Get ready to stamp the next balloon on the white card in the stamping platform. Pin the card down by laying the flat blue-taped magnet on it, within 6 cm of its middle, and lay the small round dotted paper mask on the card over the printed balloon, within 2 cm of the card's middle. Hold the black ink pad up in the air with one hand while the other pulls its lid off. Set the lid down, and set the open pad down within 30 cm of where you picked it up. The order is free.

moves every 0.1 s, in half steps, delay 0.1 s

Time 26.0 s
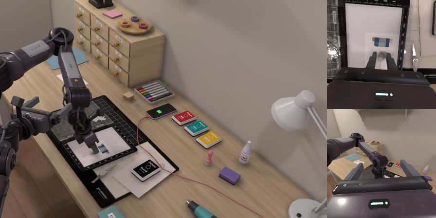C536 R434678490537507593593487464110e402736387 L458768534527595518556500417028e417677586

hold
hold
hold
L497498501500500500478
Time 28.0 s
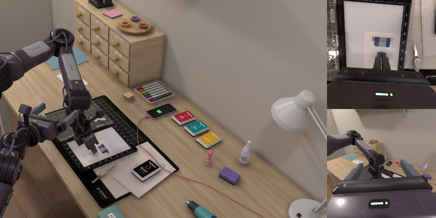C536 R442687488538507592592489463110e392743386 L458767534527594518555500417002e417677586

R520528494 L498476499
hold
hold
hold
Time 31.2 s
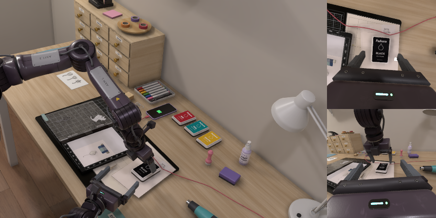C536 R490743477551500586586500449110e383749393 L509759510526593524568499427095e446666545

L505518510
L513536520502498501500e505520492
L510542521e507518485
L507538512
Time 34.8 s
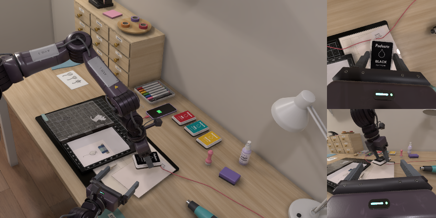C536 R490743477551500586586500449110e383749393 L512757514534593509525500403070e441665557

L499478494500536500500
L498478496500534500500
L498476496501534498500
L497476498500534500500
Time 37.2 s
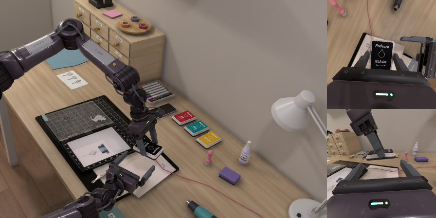C536 R504745500551500586586500449110e402741401 L512742512531593481449499414070e432658568

R519498536
R524498547
R526498545
R520498539 L497498498
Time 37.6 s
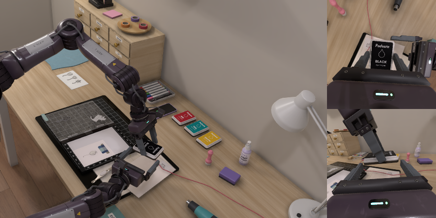C536 R509746509551500586586500449110e407738407 L512742512531593481449499414070e432658569

R515498531e531472530
R511496519
R506496509
R501498506
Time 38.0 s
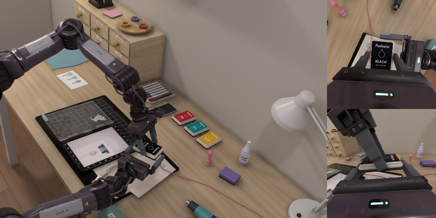C536 R512745515551500586586500449110e412733414 L512742512531593481449499414070e432658568

hold
hold
hold
hold
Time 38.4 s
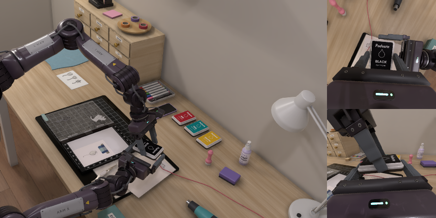C536 R513745516551500586586500449110e413732415 L512742512531593481449499414070e432658568

hold
R495498497
hold
hold
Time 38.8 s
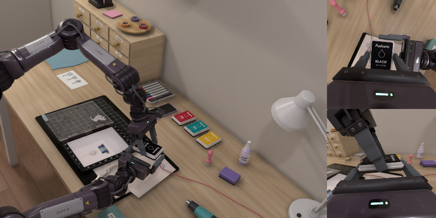C536 R513746515551500586586500449110e413733414 L512742512531593481449499414070e432658568

hold
R498496499500498500460
R498496499500498500460
R497498498500500500460
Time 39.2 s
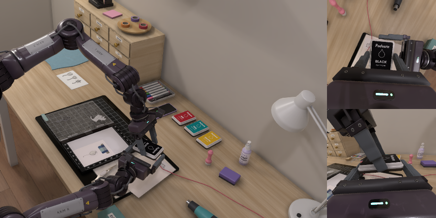C536 R513745515551500586586500449110e413732414 L512742512531593481449499414070e432658568

hold
R497498498500500500460
R498498496500500500490
R499498497500500500490
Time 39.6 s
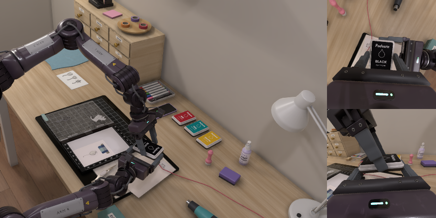C536 R512746515551500586586500449099e413732414 L512742512531593481449499414070e432658569

R499498497500500500490
hold
hold
hold
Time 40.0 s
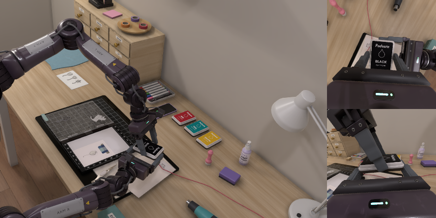C536 R513746515551500586586500449099e413732414 L512742512531593481449499414070e432658569

hold
hold
hold
hold
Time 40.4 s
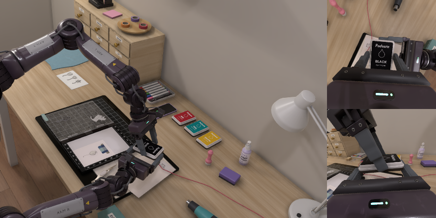C536 R513746515551500586586500449099e413732414 L512742512531593481449499414070e432658569

L496484500
L496468500
R497496498 L497456498
L497456498
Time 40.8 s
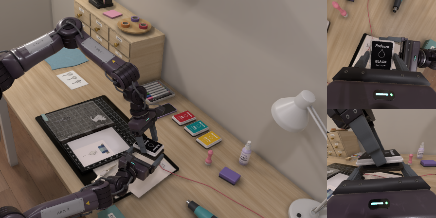C536 R513746515551500586586500449099e413732414 L512737512531593481449499414070e431656569

L498470499
hold
hold
hold
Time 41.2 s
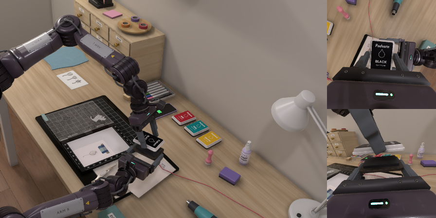C536 R513746515551500586586500449099e413732414 L512733512531593481449499414070e430655569

L503496509
L510494525
L521496549
L529500569501498498500
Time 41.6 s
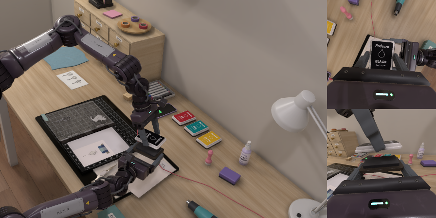C536 R513745515551500586586500449099e413732414 L514733516531593481448499414070e430655569

L536506585501490498500
L540508593500482500500
L542506596500476500500
L544506598503474499500
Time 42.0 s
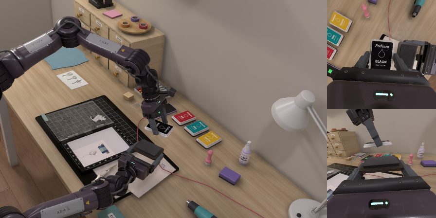C536 R513745515551500586586500449099e413732414 L523734536532593484457499410070e429658571

L544508598503472499500e524526482
L541514595501472498500e527532480
L534540584501470498500e530538476
L527564565501472498500
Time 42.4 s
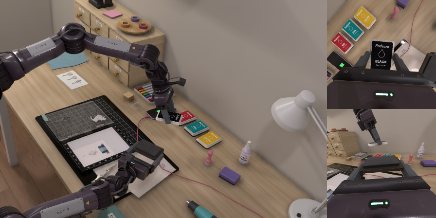C536 R513745515551500586586500449099e413732414 L533738558535593492477500403070e433662569

L513586535501474498500
L502596511501476498500
L497592501501484498500
L497582498500492500500
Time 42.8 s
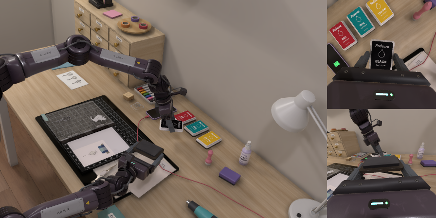C536 R513745515551500586586500449099e413732414 L537760565536593499497500400070e438675565

L497566498500496500500
L495552497
L495536497
L496520500
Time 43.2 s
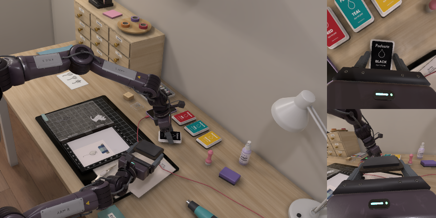C536 R513746515551500586586500449099e413732414 L537772565536593500499500400070e440681563

L496506500
hold
hold
hold
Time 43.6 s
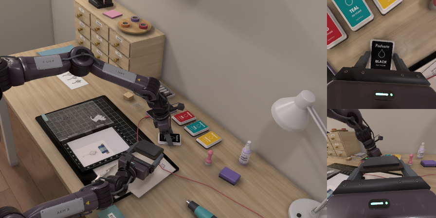C536 R513745515551500586586500449099e413732414 L537774565536593500499500400070e440683562

hold
hold
hold
hold
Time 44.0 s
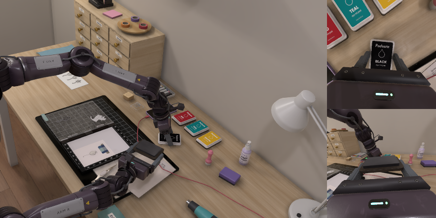C536 R513745515551500586586500449099e413732414 L537774565536593500499500400070e440683562

L494496498500500500522
hold
hold
L497498498
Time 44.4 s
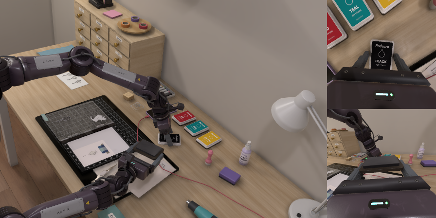C536 R513745515551500586586500449099e413732414 L536774565536593500499500400082e440683563

hold
hold
L497484498
L497460498
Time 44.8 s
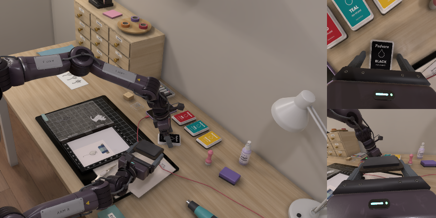C536 R513746515551500586586500449099e413732414 L536774565536593500499500400092e440683563

L496434500
L494414498
L495404497500506500500
L496400495500514500500
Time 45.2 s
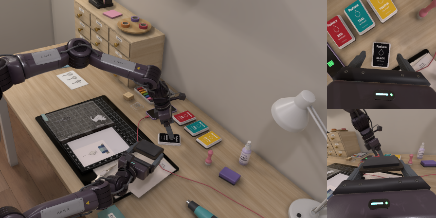C536 R513745515551500586586500449099e413732414 L536756565536593499497500400092e437673566

L496398495500520500500
L496398495502524501500
L488406478502526501500
L475422450500528500500
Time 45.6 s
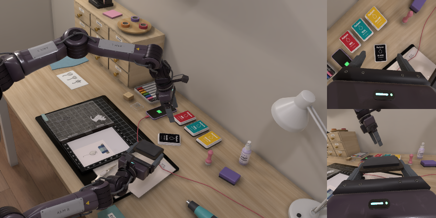C536 R513746515551500586586500449099e413732414 L536737564536593494482501402092e436666566

L465448429500528500500e483466508
L457476415500528500500
L454494406499526502500
L455500404499524502500
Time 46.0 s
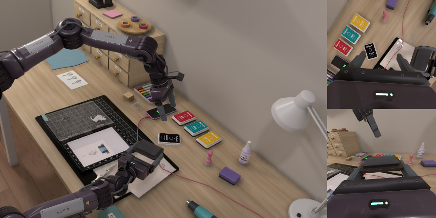C536 R513745515551500586586500449099e413732414 L527728545533593486459500409092e430658570

L455500404500520500500
L455498407500514500500
L454500409
L456506410
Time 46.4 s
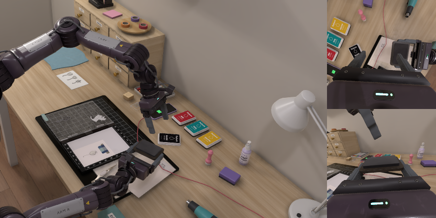C536 R513745515551500586586500449099e413732414 L519728527531593482449501414092e429658571

L463522424
L474544448500502500500e516510486
L486554470e514514490
L492550487
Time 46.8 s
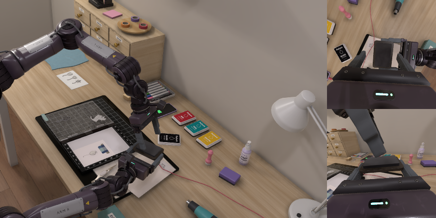C536 R513745515551500586586500449099e413732414 L512735513531593482449501414092e431659570

L495538497
L498524499
L498512499
hold
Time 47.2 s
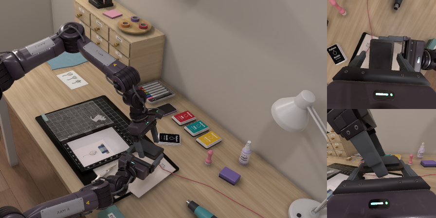C536 R513745515551500586586500449099e413732414 L512743512531593482449501414092e433662569

hold
L497498498500500500460
L497498498500500500460
L497498498500500500460
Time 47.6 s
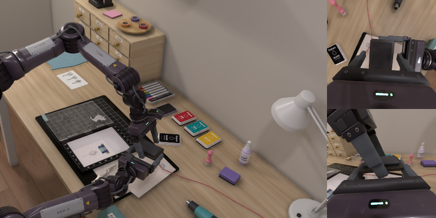C536 R513746515551500586586500449099e413732414 L512743512531593482449500414092e433662569

hold
hold
L497498501500500500460
L497498498500500500460
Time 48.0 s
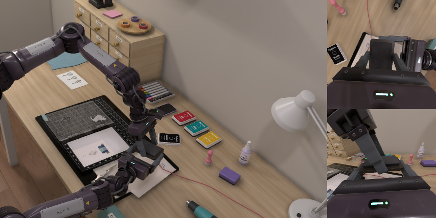C536 R513746515551500586586500449099e413732414 L512743512531593482449500414068e433662569

L497498498500500500490
L497498498500500500490
L497498498500500500490
hold
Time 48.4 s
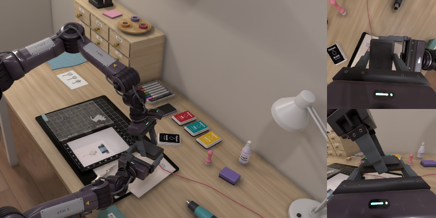C536 R513746515551500586586500449099e413732414 L512743512531593482449500414068e432662569

hold
hold
hold
R498498499500502500512
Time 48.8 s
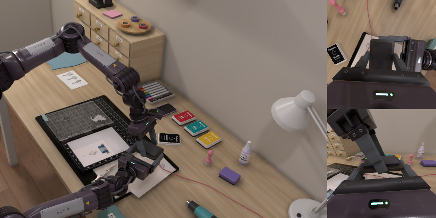C536 R513746515551500586586500449099e413732414 L512743512531593482449500414068e432662569

hold
hold
hold
hold
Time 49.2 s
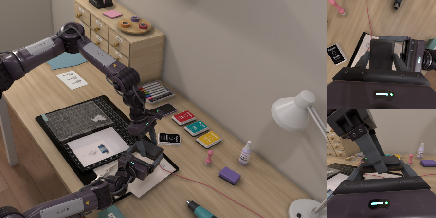C536 R513746515551500586586500449107e413733414 L512743512531593482449500414068e432662570

hold
R488496485
R474496459
R462496437
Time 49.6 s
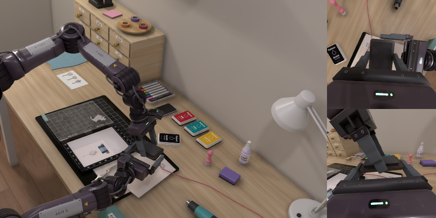C536 R511745513551500586586500449110e412733413 L512743512531593482449500414068e432662569

R455494423
R451486421497498501500 L498504499
R453478422490498505500e465508425 L498516499500498500500
R456472428482500510500e474496430 L498522499500490500500
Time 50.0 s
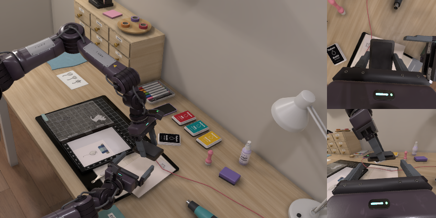C536 R500743494551505586586500449110e401739392 L512745512531593482449500414068e433663569

R460470436478500512500e486484436 L498520499500480500500
R467470445481498511500 L498518499500472500500
R473474454485498509500 L497520501501466498500
R480480465488500507500 L499520502501462498500
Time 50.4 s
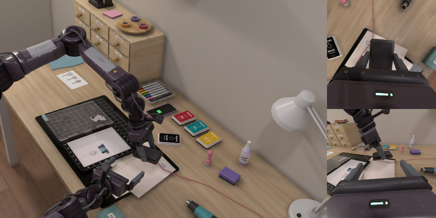C536 R493737482550522584586500449110e398736380 L512750512534593489468500405068e435665568

R484484473492500505500 L499520502500462500500
R489488484 L499518502500464500500
R495494492499500502500 L497518501500464500500
L497516501500462500500e517502473
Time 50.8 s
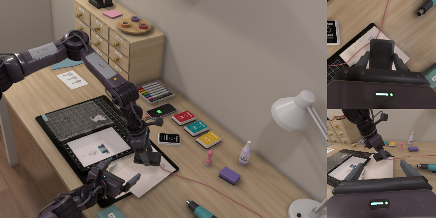C536 R491735478549526583586500449110e397734376 L512754513535593498493500400068e437667565

L496516502500462500500
L496516502501464498500
L496516500500464500500
L497516501500462500500
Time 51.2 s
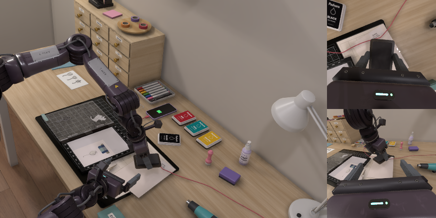C536 R491735478549526583586500449110e398733376 L512759513535593508522500402068e440669560

L496518502500462500500
L496518502500464500500
L496518502501464498500
L494518501501466498500
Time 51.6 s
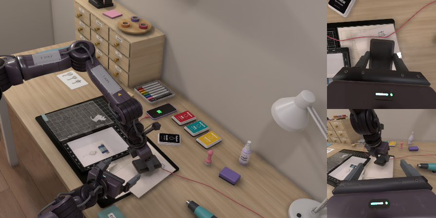C536 R491735478549526583586500449110e398733376 L512763514531593517549500413068e444672554

L494518501500468500500
L496520502500474500500
L497522501500484500500
L496522500500492500500
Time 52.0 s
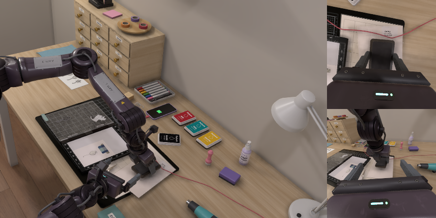C536 R491735478549526583586500449110e398733376 L511768514527593524567500426068e446676548

L498518499
L497512501
L497506501
hold
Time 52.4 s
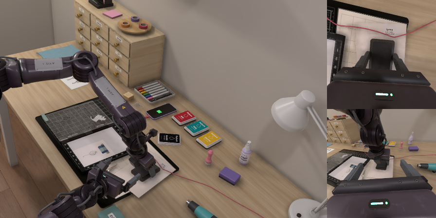C536 R491735478549526583586500449110e398733376 L511772514526593525569500427068e447678547

hold
hold
hold
R499498502
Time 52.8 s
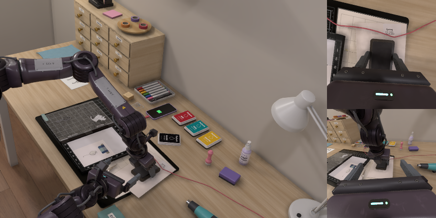C536 R491735478549526583586500449110e398733376 L511772514526593524569500427068e447678547

hold
hold
hold
L498498499500500500524
